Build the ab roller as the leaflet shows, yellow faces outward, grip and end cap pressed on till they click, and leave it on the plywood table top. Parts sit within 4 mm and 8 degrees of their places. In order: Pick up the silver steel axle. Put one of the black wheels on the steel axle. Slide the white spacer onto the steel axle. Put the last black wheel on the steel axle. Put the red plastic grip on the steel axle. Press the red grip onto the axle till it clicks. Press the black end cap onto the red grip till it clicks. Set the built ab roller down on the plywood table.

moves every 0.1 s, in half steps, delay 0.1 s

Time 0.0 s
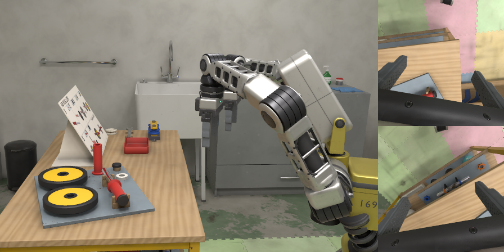C515 R539593613500600500474500403110e599553649 L516586546500600500474500404110e552548485

hold
B500500498
B500500492
B500500483
B500500474
R501500502 B500500465
L501500502 B500500458
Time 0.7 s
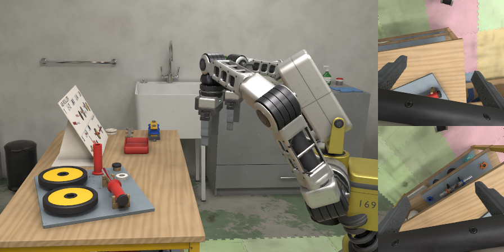C515 R542593616500600500469500405110e604553650 L516586550500600500469500405110e549548488

B500500451
B500500444
B500500438
B500500433
L499500503 B500500428
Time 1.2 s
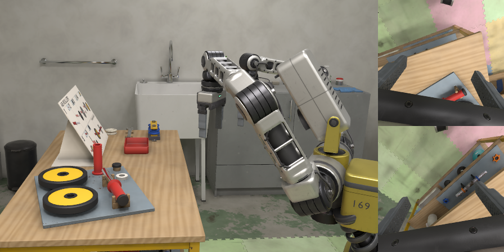C515 R559593631500600500449500414110e629553650 L519586573500600500449500414110e536548507

B500500424
R501500502 B500500422
B500500420
B500500419
B500500418
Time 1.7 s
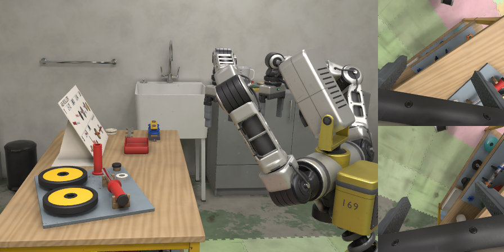C515 R582593644500600500428500430110e653553645 L529586598500600500428500430110e529548528

B500500419
B500500421
B500500424
B500500427
B500500431
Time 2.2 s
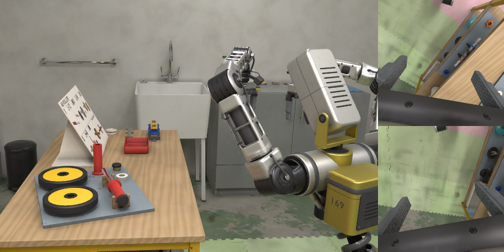C515 R613593650500600500411500455110e680553630 L548586623500600500411500455110e527548556

L499500498 B500500437
R499500498 B500500443
B500500449
B500500456
B500500464
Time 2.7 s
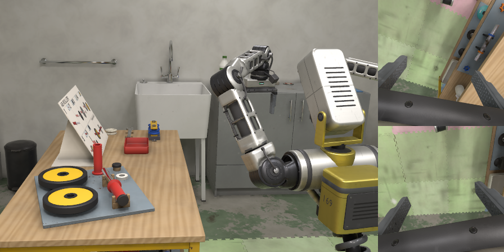C515 R638593648500600500402500479110e699553610 L568586637500600500402500479110e531548579

B500500472
R498500501 B500500480
B500500489
L497500499 B502500496
B511500499
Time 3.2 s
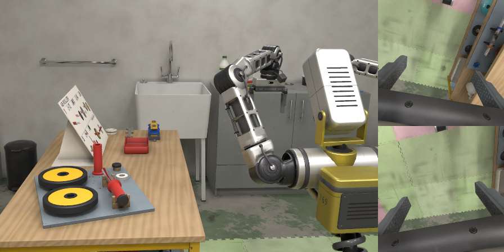C515 R646593646500600500401500487110e703553605 L575586641500600500401500487110e533548585

B525500499
B539500498
B550500497
B557500497
B559500497
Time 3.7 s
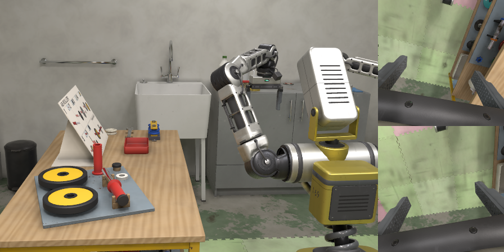C515 R644593661500600500401500487110e701553620 L573586656500600500401500487110e531548600

B558500497
B553500497
B544500498
B531500498
B517500499
